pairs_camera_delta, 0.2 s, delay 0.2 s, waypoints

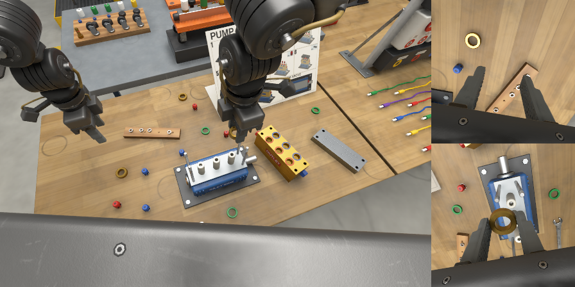R 50 -31 486, 0 49 87, 34 82 -46, 35. L -323 -36 563, 0 49 87, -34 -82 46, 49. Base. Head 3 60. Camera 621, 0 -50 -87

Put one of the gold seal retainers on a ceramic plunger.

R: position x=-44 y=+51 z=+25 rotation rx=-0.3 ry=-0.1 rz=+0.0 grip=-35 | L: position x=+0 y=+0 z=+0 rotation rx=+0.2 ry=+0.1 rz=+0.5 | base forward=+0 left=+0 turn_left=+0.0 | head pan=-0.7 tilt=-0.1
